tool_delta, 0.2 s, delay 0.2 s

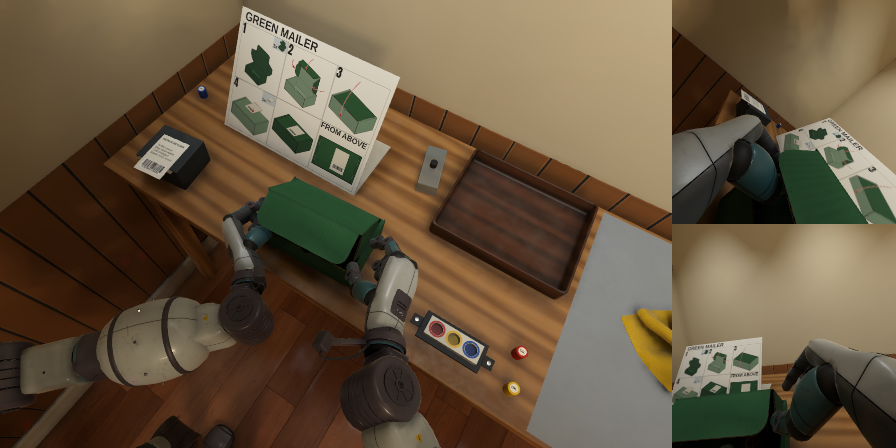R 73 650 293, -30 64 70, 67 -38 63, 21, tips 21 30 153, 22 88 155, 9 55 92. L -117 727 447, 52 19 83, 84 0 -54, 0, tips 24 -47 153, 25 -64 154, 9 -56 78. Camera 832, 3 87 49, 100 -3 0

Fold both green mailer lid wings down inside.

R582506528504478475493t501504500i500497499m500500500 L498498501488499502500t500479492i505523490m500500500
